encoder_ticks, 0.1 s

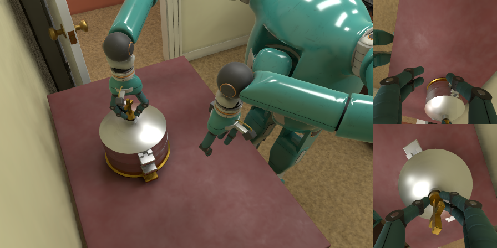R joints 103 41 -90 67 106 -82 79, 562 -124 994, 0 0 -100, 83 -56 0, 17, tips 0 -18 145, 12 17 146, -12 17 146. L joints 100 62 -79 105 -74 81 75, 441 141 1040, 2 -11 -99, 98 21 0, 43, tips 0 31 146, 12 -29 147, -12 -29 147. Torso joints 487. Base. Camera 772 508 1680, -36 -55 -75, -84 55 0
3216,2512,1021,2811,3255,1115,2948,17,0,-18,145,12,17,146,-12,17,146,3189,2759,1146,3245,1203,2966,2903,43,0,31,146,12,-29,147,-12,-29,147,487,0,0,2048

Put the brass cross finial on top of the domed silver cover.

3230,2517,1007,2818,3267,1122,2927,3,0,-15,144,12,15,145,-12,15,145,3193,2762,1148,3248,1204,2968,2905,43,0,31,146,12,-29,147,-12,-29,147,486,0,0,2048
